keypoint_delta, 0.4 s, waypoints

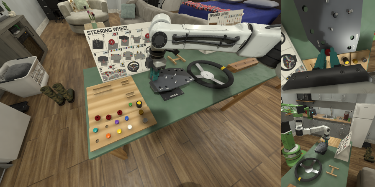R 72 339 389, 1 100 0, 38 0 -92, 17. Base. Camera 441, 0 78 63, 100 0 0

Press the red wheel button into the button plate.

R500505500503500493497500508 B500500500
